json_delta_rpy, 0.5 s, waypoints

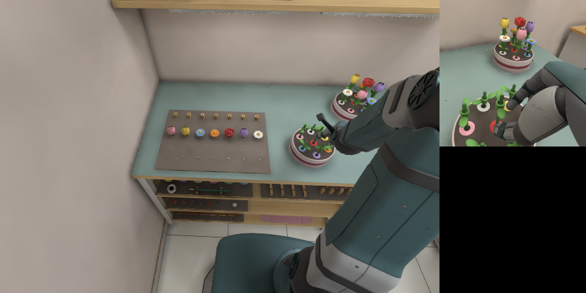R 546 -122 170, 39 31 -87, 62 -78 0, 13, tips 15 27 125, 15 66 126, 7 44 74. Camera 12 183 790, 56 8 -82, 14 -99 0

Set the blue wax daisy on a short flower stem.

{"arm": {"position": {"x": 8.8, "y": 78.9, "z": 15.5}, "rotation": {"roll": -4.4, "pitch": 3.1, "yaw": 14.2}, "grip": 0.35, "thumb": {"thumb_x": 0.0, "thumb_y": -14.0, "thumb_z": 0.0}, "index": {"index_x": 0.0, "index_y": 14.0, "index_z": 0.0}, "middle": {"middle_x": 0.0, "middle_y": 0.0, "middle_z": 0.1}}}
